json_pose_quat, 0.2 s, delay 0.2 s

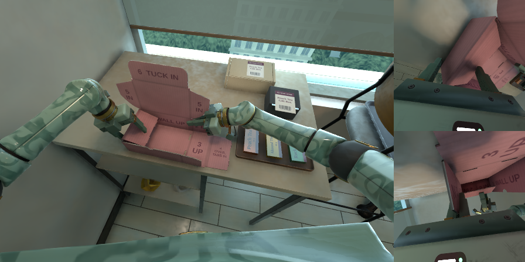R 523 -11 57, 25 87 -42, -96 29 2, 3. L 484 201 61, 2 -30 -95, 9 -95 30, 81. Base. Camera 113 -5 583, 57 -4 -82, -7 -100 0
{"right": {"position": [0.523, -0.011, 0.057], "rotation": [0.428, -0.499, 0.678, 0.328], "gripper": 0.003}, "left": {"position": [0.484, 0.201, 0.061], "rotation": [0.152, 0.987, 0.045, 0.006], "gripper": 0.081}, "base": [0.000, 0.000, 0.000]}

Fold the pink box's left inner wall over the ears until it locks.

{"right": {"rotation": [0.427, -0.503, 0.677, 0.327], "gripper": 0.000}, "left": {"position": [0.484, 0.201, 0.060], "rotation": [0.148, 0.988, 0.044, 0.006]}}
